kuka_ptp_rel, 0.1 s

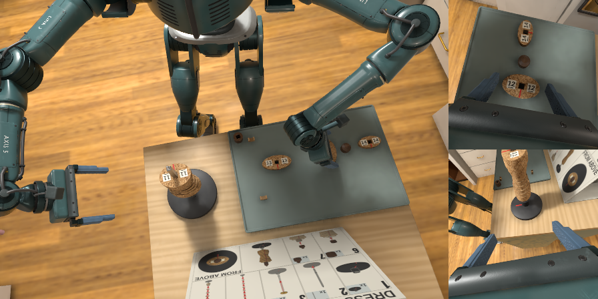R joints 88 37 -88 50 -47 93 -93, 563 -209 185, -21 67 -71, 96 30 0, 110. L joints 97 55 -124 111 -110 93 158, 389 373 43, -7 54 -84, 99 14 0, 92. Torso joints 371. Base. Camera 694 152 900, -33 -10 -94, -4 100 -9

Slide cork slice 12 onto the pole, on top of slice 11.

R: PTP_REL {A1 0.02, A2 -0.02, A3 0.00, A4 -0.06, A5 0.01, A6 0.04, A7 -0.01}
L: PTP_REL {A1 -0.64, A2 -0.30, A3 -0.14, A4 -0.44, A5 -0.36, A6 -0.51, A7 0.22}
